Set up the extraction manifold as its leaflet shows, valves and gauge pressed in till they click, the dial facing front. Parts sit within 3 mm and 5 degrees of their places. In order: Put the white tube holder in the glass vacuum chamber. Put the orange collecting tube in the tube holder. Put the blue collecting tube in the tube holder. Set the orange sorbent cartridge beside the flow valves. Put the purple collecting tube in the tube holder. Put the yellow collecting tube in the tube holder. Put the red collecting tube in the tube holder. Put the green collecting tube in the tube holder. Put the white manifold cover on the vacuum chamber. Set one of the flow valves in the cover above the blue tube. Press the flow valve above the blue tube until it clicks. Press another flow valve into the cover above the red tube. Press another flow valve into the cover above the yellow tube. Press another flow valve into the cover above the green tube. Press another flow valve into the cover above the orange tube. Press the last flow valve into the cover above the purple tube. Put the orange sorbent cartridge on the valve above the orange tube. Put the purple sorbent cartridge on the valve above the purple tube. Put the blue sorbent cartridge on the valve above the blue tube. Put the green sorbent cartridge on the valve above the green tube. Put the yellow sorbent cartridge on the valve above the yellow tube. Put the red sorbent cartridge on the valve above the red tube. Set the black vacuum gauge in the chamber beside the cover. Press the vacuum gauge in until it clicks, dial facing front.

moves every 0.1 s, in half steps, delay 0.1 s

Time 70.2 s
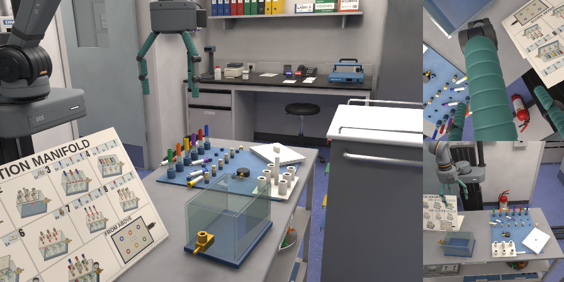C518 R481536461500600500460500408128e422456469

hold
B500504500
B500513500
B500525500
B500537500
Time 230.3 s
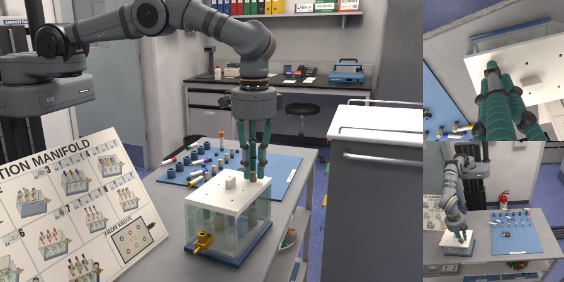C518 R523582451500600500498500400020e470493472

hold
R498470504
R496446512500500500510
R482460542
R467494574
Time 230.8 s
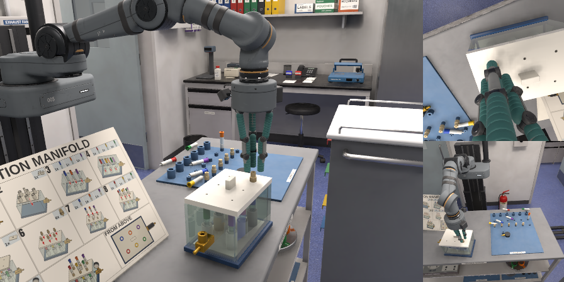C518 R523577452501600500498500400021e469488473

R463516590
R461524592
R459528592
R459528590
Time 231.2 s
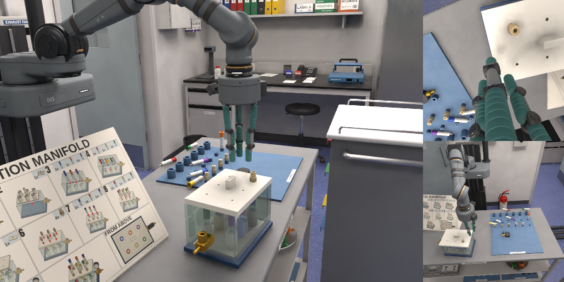C518 R516578470501600500498500400030e466474482

R461528592
R461528592
R461528592
R461528590
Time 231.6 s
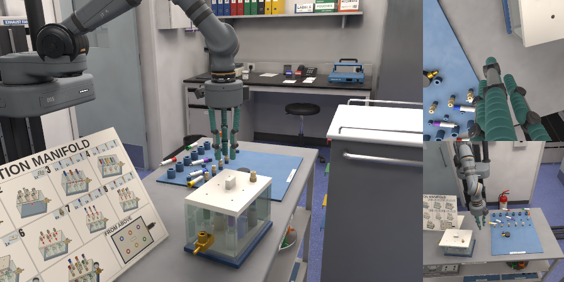C518 R507585490501600500498500400030e465469494

R461528592
R461532590
R465544584
R471558570
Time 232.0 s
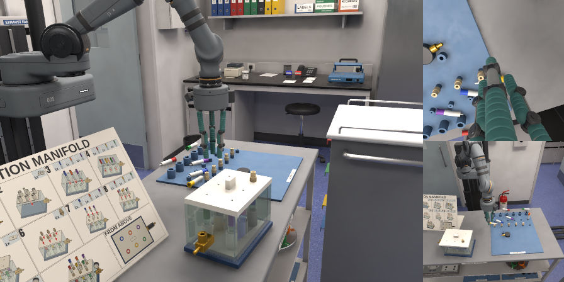C518 R500590507501600500498500400030e465468507

R482562544
R492558520
R498534504
R498510500
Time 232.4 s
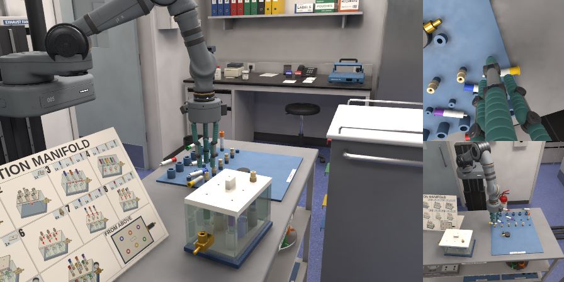C518 R495602520500600499498499400030e470476516

hold
hold
R502514500
R504528502
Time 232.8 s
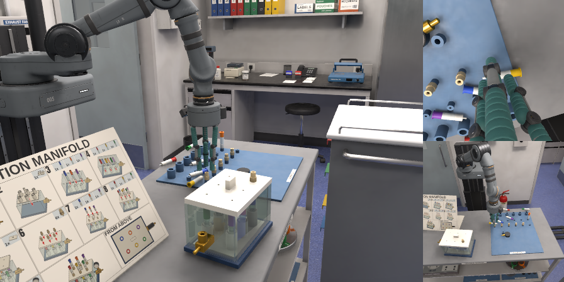C518 R494605520500600500498500400030e470477516

R502530502
R500524500
hold
R500504500
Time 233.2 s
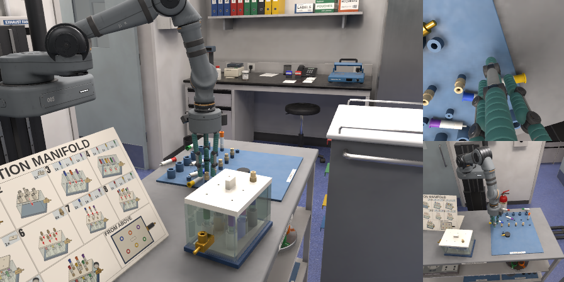C518 R495611521500600500498500400030e473482517

hold
R500500500500500500470
hold
hold
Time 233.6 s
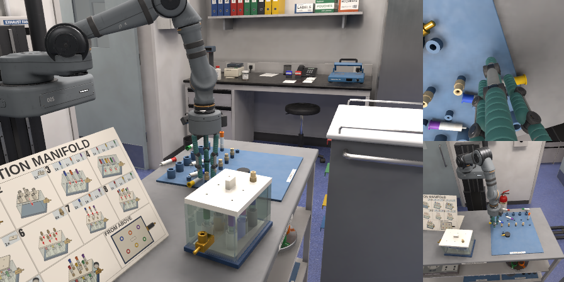C518 R495612521500600500498500400029e473483517

hold
hold
hold
hold
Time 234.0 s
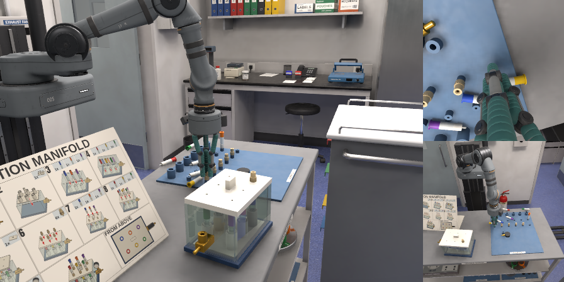C518 R495612520500600500498500400012e473483517

hold
hold
hold
R500470498
R502440494
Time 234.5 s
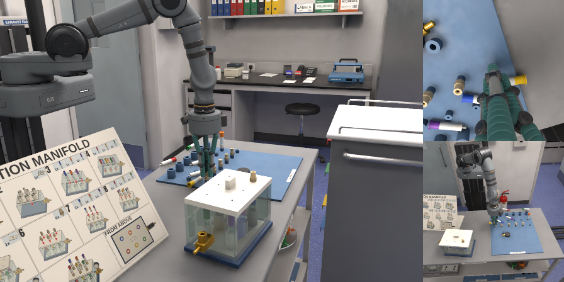C518 R495612520500600500498500400011e473483517

R504424478
R508426456
R517438432500500502500
R521450416
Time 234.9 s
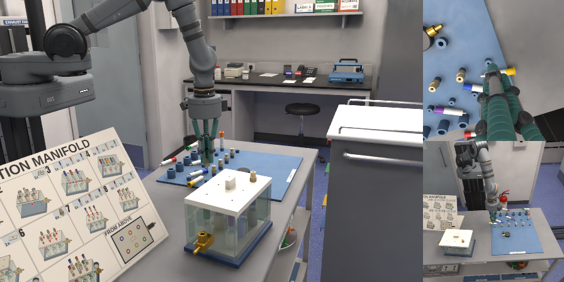C518 R496597516501600500498500400011e467471512

R525458406
R525460404
R523460406
R523462406
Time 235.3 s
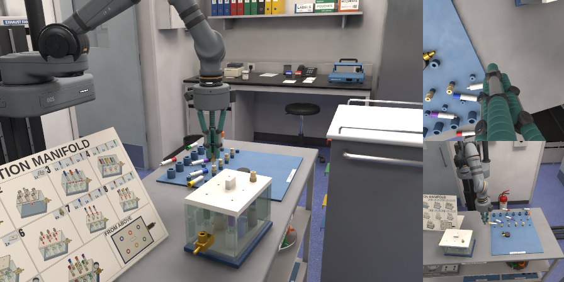C518 R500588499500600500498500400011e464467497

R525462404
R525462404
R523462406
R523466410
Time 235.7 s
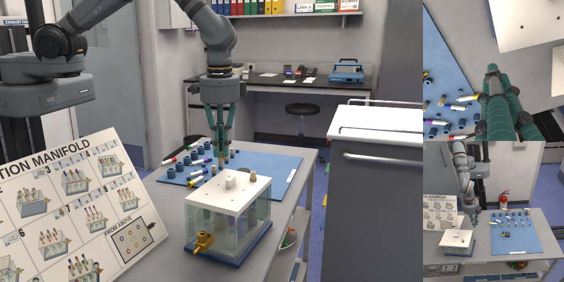C518 R506578476500600500498500400011e461466485

R519490428
R512516452500500500500
R506518478
R502506494
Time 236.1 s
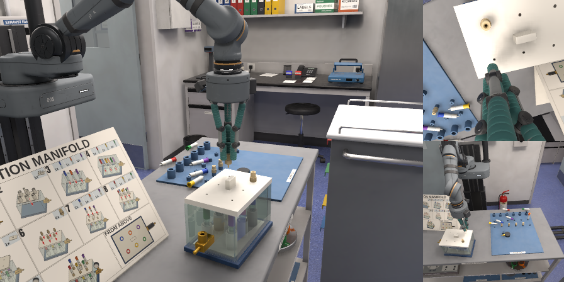C518 R509575460499600501498501400011e462471476

hold
hold
R500508500
R500514500
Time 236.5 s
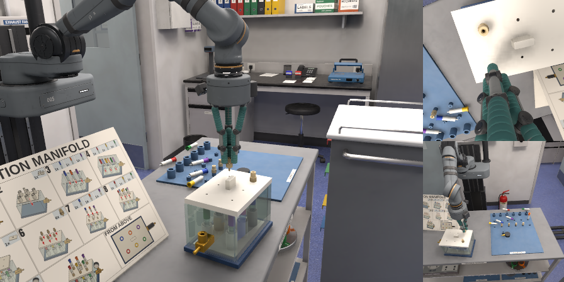C518 R510576459500600500498500400011e462472475

R500518502
R500518502498500500500
R500520500
R500520500
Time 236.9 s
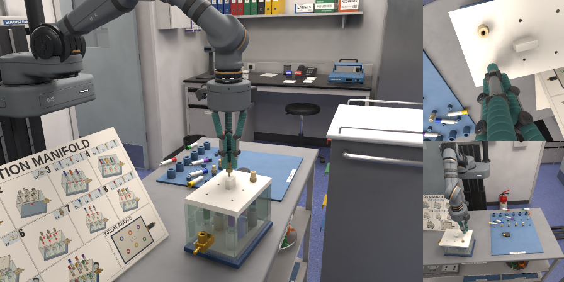C518 R510579459500600500498500400011e463474475

R500518500
R500518500
R500524500
R500530500
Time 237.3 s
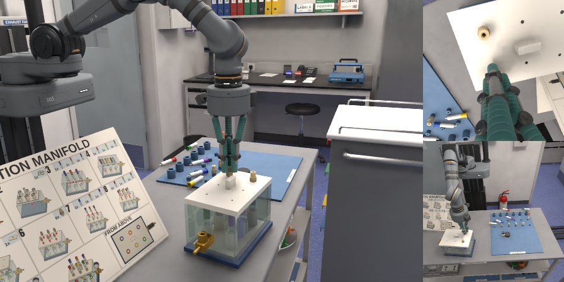C518 R510582459500600499498499400011e464475475

R500530500
R500526500
R500514500
R500502500
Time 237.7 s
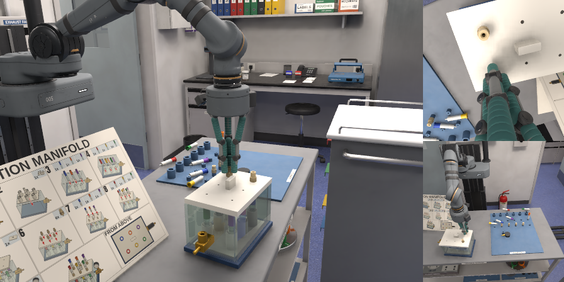C518 R510582459501600499498499400011e464475475

R500500500
hold
R500498500
hold
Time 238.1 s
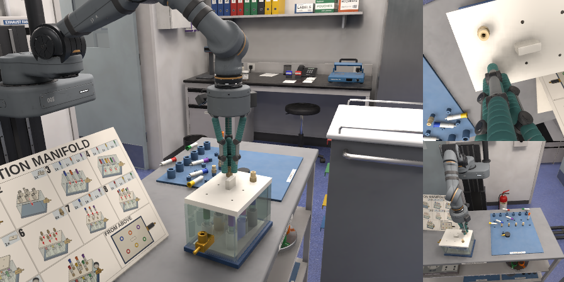C518 R510582459500600500498500400011e464475475

R500500500500500500510
R500500500500500500509
hold
hold
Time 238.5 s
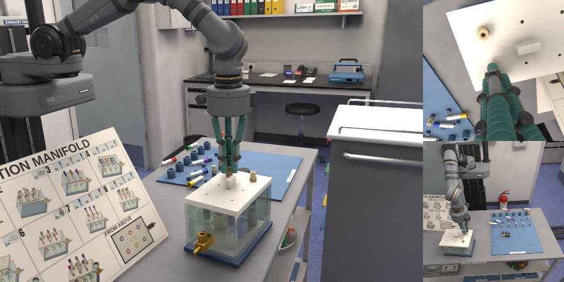C518 R509582459500600500498500400016e464475475

hold
hold
R498468508500500500510
R498444520
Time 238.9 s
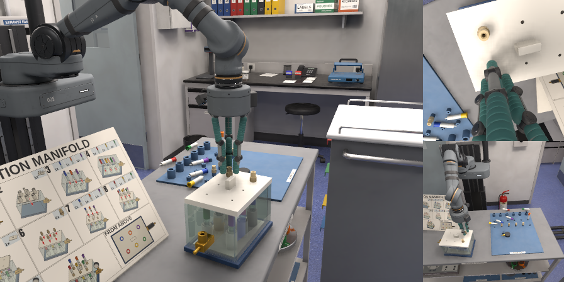C518 R510582459500600500498500400020e464475475

R494470552
R489514586
R489538602
R489542602
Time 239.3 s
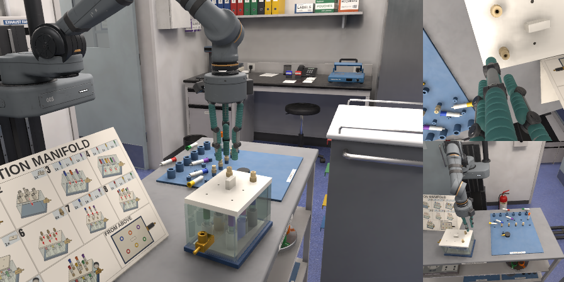C518 R508577470500600500498500400030e462468482

R487544600
R485544600
R487544600
R489542602
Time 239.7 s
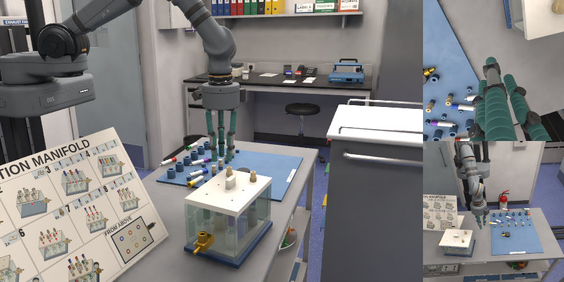C518 R506586489500600499498499400030e466469495

R489544602
R487544600
R487544600
R489542598
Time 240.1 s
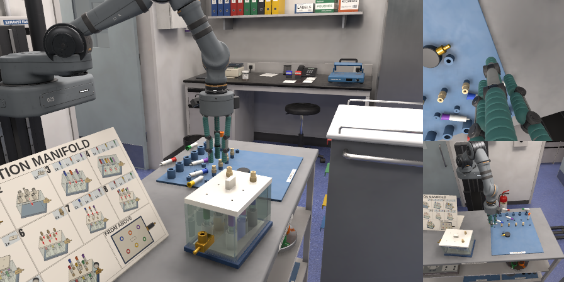C518 R503597514500600499498499400030e470474511

R489536586
R491528566e500526544
R496516536
hold
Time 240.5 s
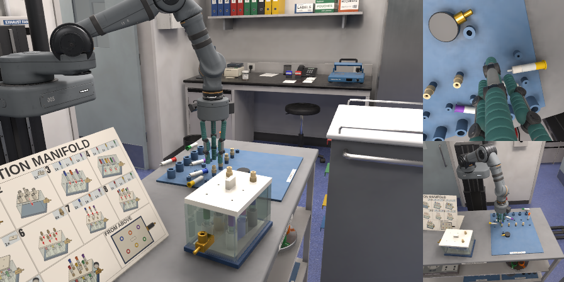C518 R501604531500600499498499400030e471480525

hold
hold
hold
R500514500
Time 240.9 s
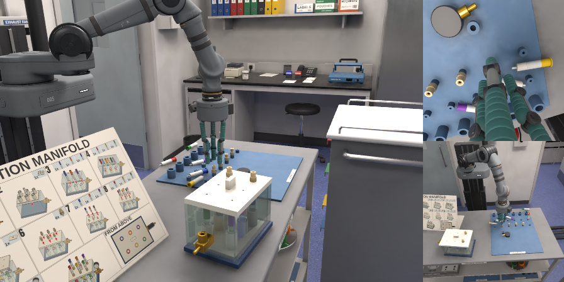C518 R501605534500600500498500400030e471481526

R502528500
R502530500
R500524500
R500514500
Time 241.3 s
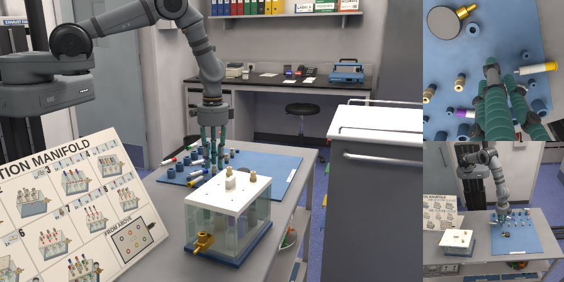C518 R501610534500600500498500400030e473485526

hold
hold
R500500500500500500470
hold
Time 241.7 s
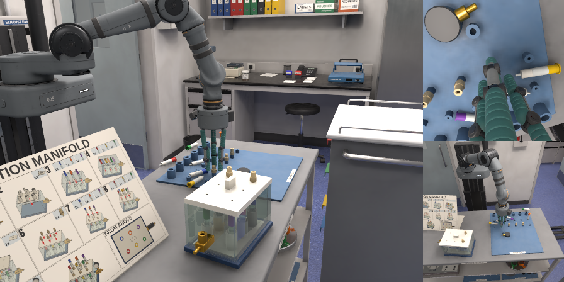C518 R501612534500600500498500400030e473486526

hold
hold
hold
hold
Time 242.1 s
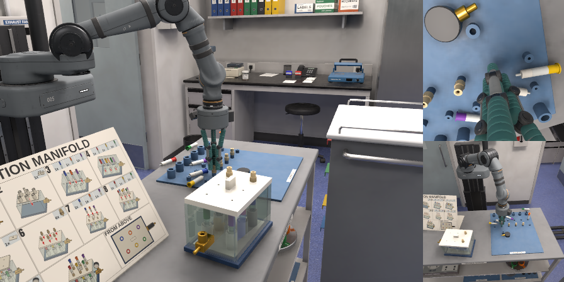C518 R501612534500600500498500400012e473486526

hold
hold
hold
hold
R500470498
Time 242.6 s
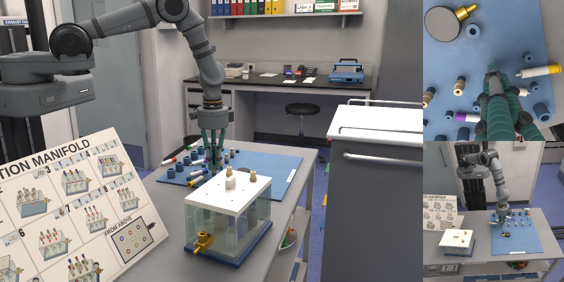C518 R501612534500600500498500400011e473486526

R500440494
R500426474500506500500
R498430454500510500500
R501444428500514502500
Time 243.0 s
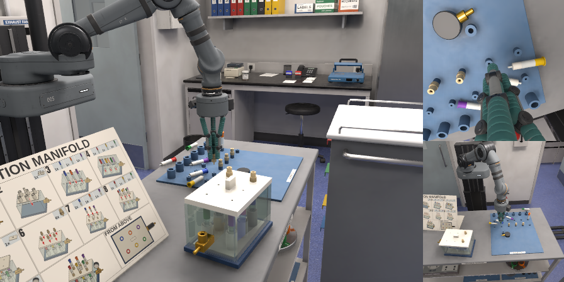C518 R501601532501600500496500400011e470477523

R503460410500516502500
R503470402500518502500
R503472400500518500500
R501472400500520500500
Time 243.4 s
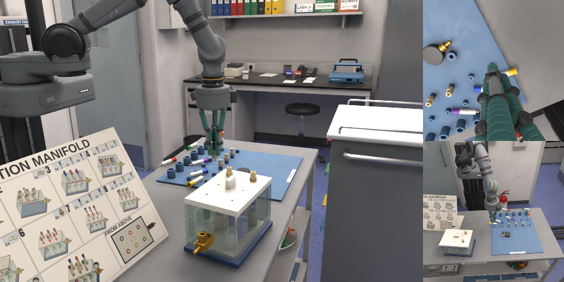C518 R501590511500600500483500401011e466470510

R501470400498520500500
R503470400498520500500
R503472400498520500500
R503474400500520500500
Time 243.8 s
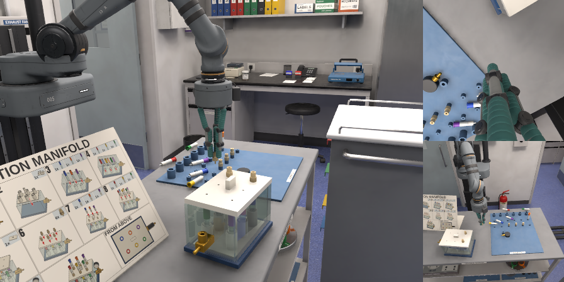C518 R502584492500600500470500405011e463466494

R503472400500520500500
R503472402498520500500
R503472402498518500500
R503472400498516500500
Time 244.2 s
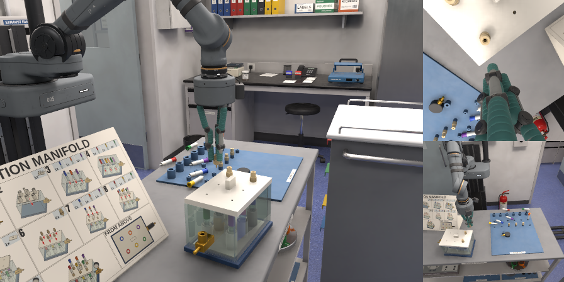C518 R502577467500600500454500411011e459465481

R503476404500516500500
R503498424500512500500
R500520452500506500500
R502520478498502500500
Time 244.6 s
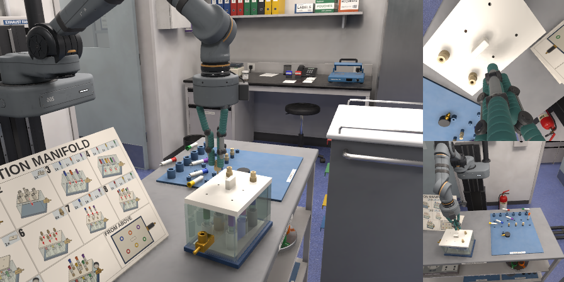C518 R502575449500600501446500416011e457468470

hold
hold
hold
R500506500
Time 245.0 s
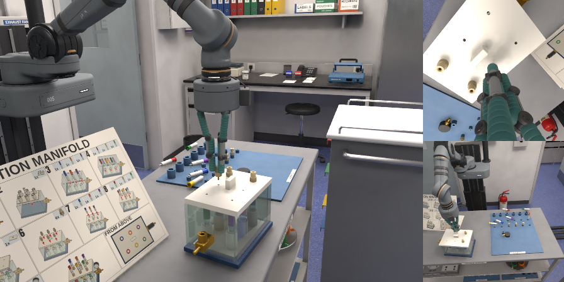C518 R502577447500600500445500416011e458470468

R500512500
R500516500
R500518502
R500518500
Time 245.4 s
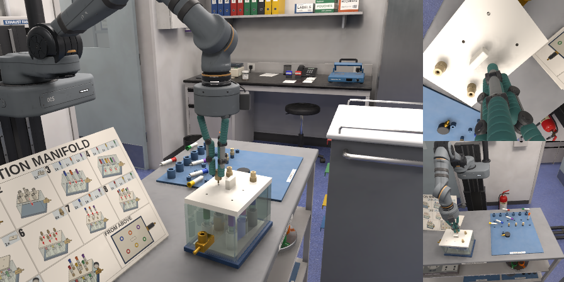C518 R502579447500600500445500416011e458471468

R500520500
R500520500
R500518500
R500522500
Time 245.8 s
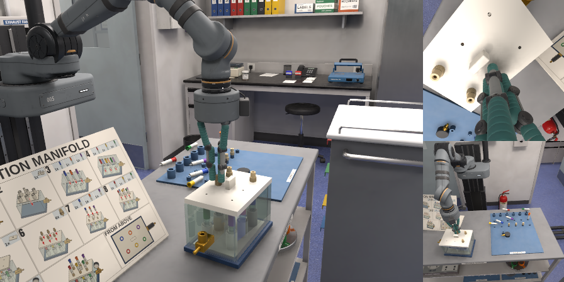C518 R502582447500600500445500416011e459473467

R500528500500500500500
hold
hold
R502514500
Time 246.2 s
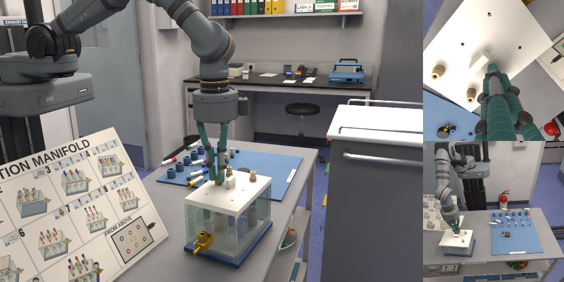C518 R502582447501600499445500416011e459473467

R502502500
R500500500
hold
hold
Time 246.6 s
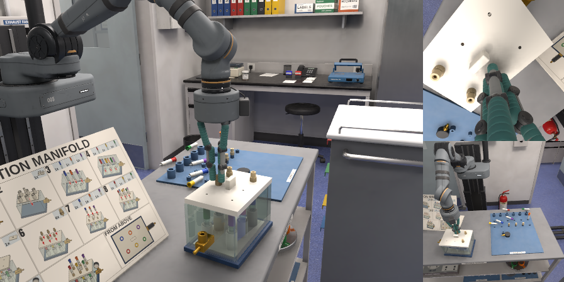C518 R503582447501600499445500416011e459473467

R500500500500500502510
R500500500500500502509
hold
hold
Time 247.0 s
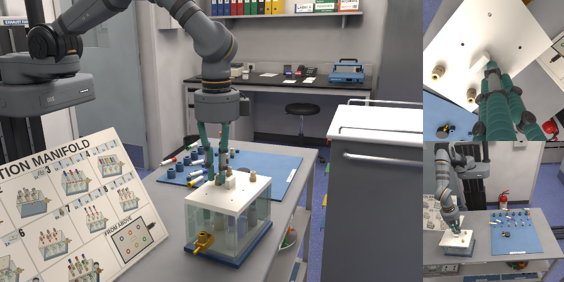C518 R502583447500600499445499416020e459473468

hold
hold
R502470504
R502444514500500500510
R502458548
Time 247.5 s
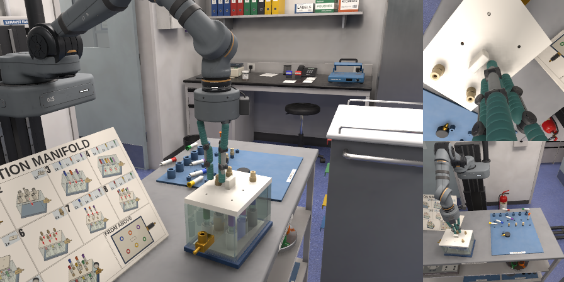C518 R503580448500600499445499416020e459472468

R501488582500500500500
R505510602
R505520602
R503522602
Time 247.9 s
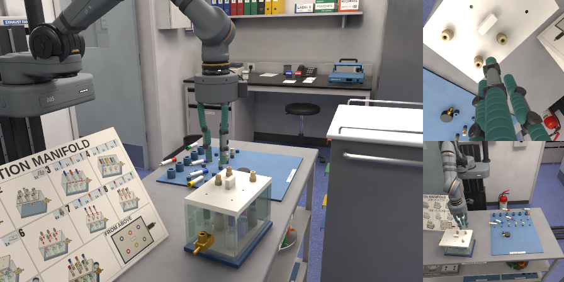C518 R503576463500600499445499416030e458465478

R503522600
R503522602
R503522602
R505522602
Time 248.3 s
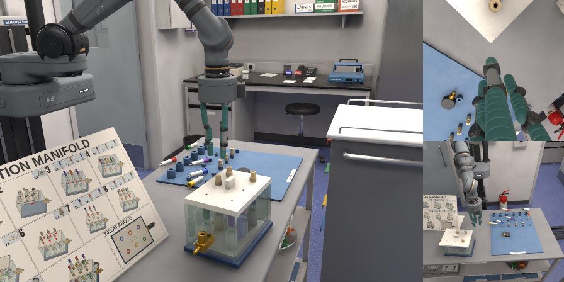C518 R504580485500600499445499416030e462465492

R505522602
R503522602
R503522602502500500500
R505522602
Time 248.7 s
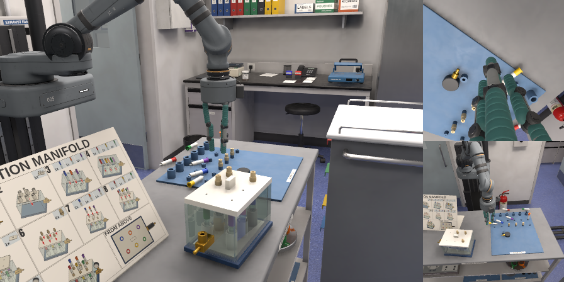C518 R505585508500600499445499416030e466467507

R505522600
R503522602
R503524600
R503536592
